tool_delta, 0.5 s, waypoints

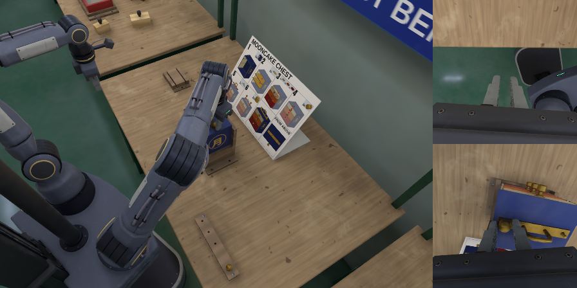R -2 808 648, 0 100 0, -73 0 68, 25. L -420 763 786, 0 100 0, 43 0 -90, 16. Base. Camera 1023, 0 82 57, 100 0 0

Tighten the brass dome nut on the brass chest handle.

R500501501500500512475 L500500500 B500500500
